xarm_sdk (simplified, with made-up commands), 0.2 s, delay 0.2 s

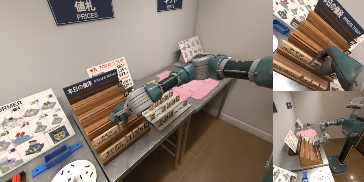R 548 110 77, 10 3 -99, 99 3 10, 9, tips 16 36 123, 24 60 125, 6 60 125, -10 43 56, -22 42 51. Base. Camera 152 292 519, 68 -49 -54, -63 -77 -9
arm.set_servo_cartesian([548.1, 109.9, 77.2, 174.3, -1.6, 91.7])
arm.set_gripper_position(82)
arm.move_thumb(15.6, 35.7, 123.4)
arm.move_index(23.8, 60.2, 125.1)
arm.move_middle(6.3, 59.8, 124.7)
arm.move_ring(-9.9, 42.7, 56.1)
arm.move_little(-22.1, 41.9, 50.8)
base.move(0.0, 0.0, 0.0)

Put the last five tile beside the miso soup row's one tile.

arm.set_servo_cartesian([547.6, 106.4, 97.9, 174.3, -1.6, 91.7])
arm.set_gripper_position(118)
arm.move_thumb(15.6, 33.3, 124.2)
arm.move_index(23.8, 60.5, 125.3)
arm.move_middle(6.2, 60.6, 125.3)
arm.move_ring(-9.8, 38.4, 62.9)
arm.move_little(-20.7, 39.0, 58.4)
base.move(0.1, -0.2, 0.0)
